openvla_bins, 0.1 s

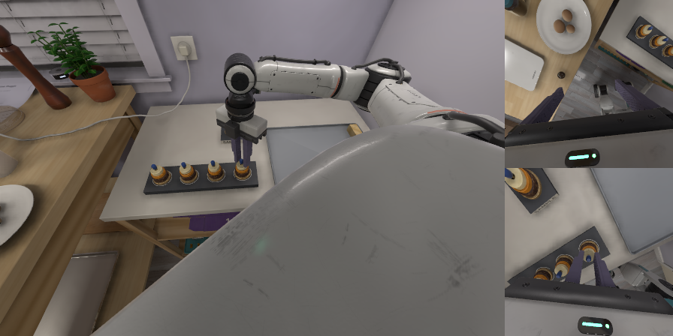R -32 -25 554, -2 64 77, 82 46 -35, 25. L -419 94 175, 0 60 80, 74 -54 40, 128. Base. Head -42 53. Camera 513, 0 -60 -80

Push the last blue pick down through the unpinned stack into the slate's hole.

128 124 122 128 128 128 49 128 128 128 128 128 128 255 128 128 128 128 128
